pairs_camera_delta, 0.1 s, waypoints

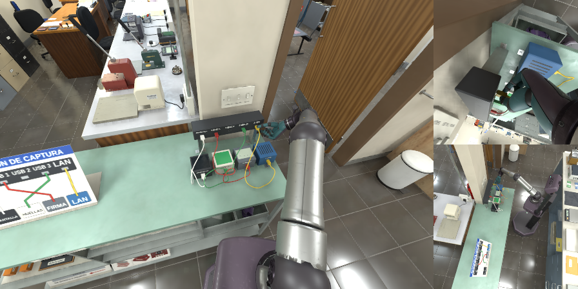R 224 -86 930, -99 -10 12, 2 66 75, 0, tips 15 37 124, 16 58 125, 7 45 63, -10 44 55, -22 42 51. Base. Camera 1685, 0 -64 -77

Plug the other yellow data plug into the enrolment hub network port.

position x=-7 y=-10 z=+3 rotation rx=+0.1 ry=+0.2 rz=+0.0 thumb thumb_x=+6 thumb_y=+32 thumb_z=-16 index index_x=+8 index_y=-35 index_z=-19 middle middle_x=+0 middle_y=+0 middle_z=+0 ring ring_x=+1 ring_y=-1 ring_z=+1 little little_x=+1 little_y=+0 little_z=+0 | base forward=+0 left=+0 turn_left=+0.0
